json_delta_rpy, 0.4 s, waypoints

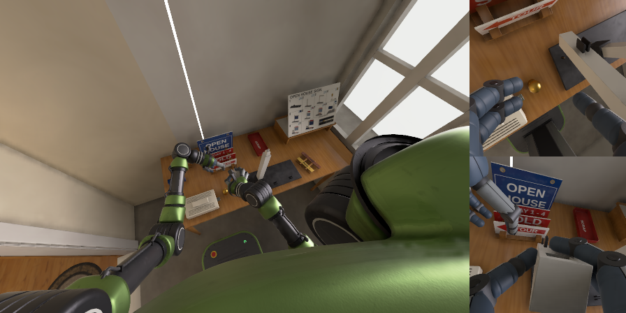R 414 -141 1031, 79 -20 -58, 2 -94 35, 17, tips 0 -17 144, 12 11 145, -12 23 146. L 508 -68 950, -1 -37 -93, -47 -82 33, 53, tips 0 36 145, 12 -34 146, -12 -34 146. Base. Camera 97 -24 1723, 50 -18 -85, -34 -94 0

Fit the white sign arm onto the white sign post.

{"right": {"position": {"x": -2.2, "y": 1.8, "z": -1.2}, "rotation": {"roll": -0.1, "pitch": -0.4, "yaw": 0.4}, "grip": 0.02, "thumb": {"thumb_x": 0.0, "thumb_y": 20.9, "thumb_z": -9.0}, "index": {"index_x": 0.0, "index_y": -1.4, "index_z": -1.0}, "middle": {"middle_x": 0.0, "middle_y": -32.9, "middle_z": -16.0}}, "left": {"position": {"x": 5.1, "y": -66.6, "z": 25.0}, "rotation": {"roll": 20.0, "pitch": 21.6, "yaw": 13.3}, "thumb": {"thumb_x": 0.0, "thumb_y": 0.3, "thumb_z": 0.0}, "index": {"index_x": 0.0, "index_y": -0.4, "index_z": 0.0}, "middle": {"middle_x": 0.0, "middle_y": -0.4, "middle_z": 0.0}}, "base": {"forward": -0.1, "left": 0.2, "turn_left": 0.0}}
